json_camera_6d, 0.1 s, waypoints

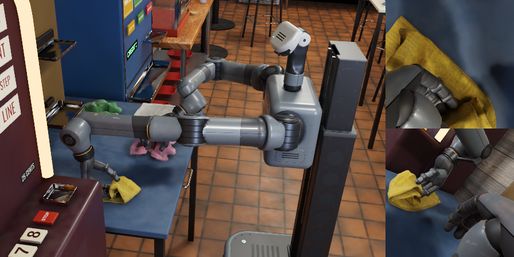R -138 64 1679, -39 89 24, -77 -17 -62, 48, tips 17 14 123, 26 79 125, 6 79 124, -16 80 121. L -265 179 1517, 80 49 34, 60 -73 -34, 30, tips 17 -24 123, 26 -70 125, 6 -70 124, -15 -70 121. Base. Camera 1705, 3 -88 -48
{"right": {"position": [-0.138, 0.064, 1.679], "rotation": [0.510, 0.424, -0.749, -0.765, -0.174, -0.620], "gripper": 0.048, "thumb": [0.017, 0.014, 0.123], "index": [0.026, 0.079, 0.125], "middle": [0.006, 0.079, 0.124], "ring": [-0.016, 0.080, 0.121]}, "left": {"position": [-0.265, 0.179, 1.517], "rotation": [-0.084, -0.475, 0.876, 0.597, -0.728, -0.337], "gripper": 0.030, "thumb": [0.017, -0.024, 0.123], "index": [0.026, -0.070, 0.125], "middle": [0.006, -0.070, 0.124], "ring": [-0.015, -0.070, 0.121]}, "base": [0.000, 0.000, 0.000]}

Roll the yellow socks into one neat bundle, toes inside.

{"right": {"position": [-0.137, 0.064, 1.678], "rotation": [0.510, 0.424, -0.749, -0.765, -0.174, -0.620], "gripper": 0.049, "thumb": [0.017, 0.014, 0.123], "index": [0.026, 0.079, 0.125], "middle": [0.006, 0.079, 0.124], "ring": [-0.016, 0.080, 0.121]}, "left": {"position": [-0.266, 0.179, 1.517], "rotation": [-0.074, -0.468, 0.881, 0.591, -0.732, -0.339], "gripper": 0.030, "thumb": [0.017, -0.023, 0.124], "index": [0.026, -0.070, 0.125], "middle": [0.006, -0.070, 0.124], "ring": [-0.014, -0.070, 0.121]}, "base": [0.000, 0.000, 0.001]}
